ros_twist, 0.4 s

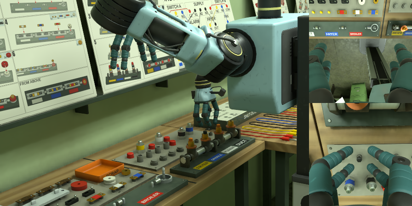R 455 -321 70, -11 1 -99, -1 100 1, 24, tips 19 -20 131, 19 20 131, -19 20 131, -19 -20 131. L 359 202 388, 0 0 -100, 0 -100 0, 112, tips 19 66 131, 19 -66 131, -19 -66 131, -19 66 131. Base. Camera -544 1279 597, 60 -77 -23, -79 -60 -5

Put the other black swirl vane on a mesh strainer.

right_twist: {linear: {x: 0.003, y: -0.001, z: -0.066}, angular: {x: 0.00, y: 0.00, z: 0.00}}
right_gripper: {position: 0.024}
right_thumb: {thumb_x: 0.000, thumb_y: 0.000, thumb_z: 0.000}
right_index: {index_x: 0.000, index_y: 0.000, index_z: 0.000}
right_middle: {middle_x: 0.000, middle_y: 0.000, middle_z: 0.000}
right_ring: {ring_x: 0.000, ring_y: 0.000, ring_z: 0.000}
left_twist: {linear: {x: 0.000, y: 0.000, z: 0.000}, angular: {x: 0.00, y: 0.00, z: 0.00}}
left_gripper: {position: 0.112}
left_thumb: {thumb_x: 0.000, thumb_y: 0.000, thumb_z: 0.000}
left_index: {index_x: 0.000, index_y: 0.000, index_z: 0.000}
left_middle: {middle_x: 0.000, middle_y: 0.000, middle_z: 0.000}
left_ring: {ring_x: 0.000, ring_y: 0.000, ring_z: 0.000}
cmd_vel: {linear: {x: 0.000, y: 0.000}, angular: {z: 0.000}}
